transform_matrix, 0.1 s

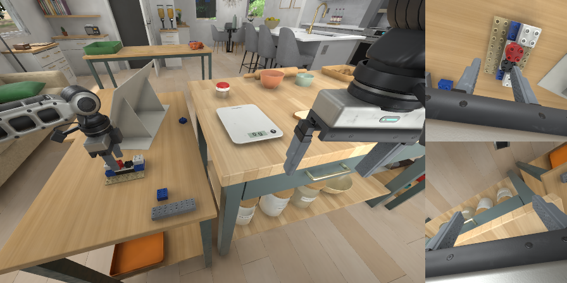R 291 -180 269, 0 0 -100, 0 100 0, 110. L 454 324 92, 0 0 -100, 96 28 0, 48. Base. Camera 124 2 462, 76 2 -65, 3 -100 0
right matrix: -1.000 0.000 0.000 0.291 0.000 1.000 0.000 -0.180 0.000 0.000 -1.000 0.269; gripper: 0.110
left matrix: -0.285 0.959 0.001 0.454 0.959 0.285 0.004 0.324 0.004 0.002 -1.000 0.092; gripper: 0.048
base: 0.000 0.000 0.000

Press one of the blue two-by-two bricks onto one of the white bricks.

left matrix: -0.277 0.961 0.001 0.425 0.961 0.277 0.004 0.264 0.004 0.002 -1.000 0.086
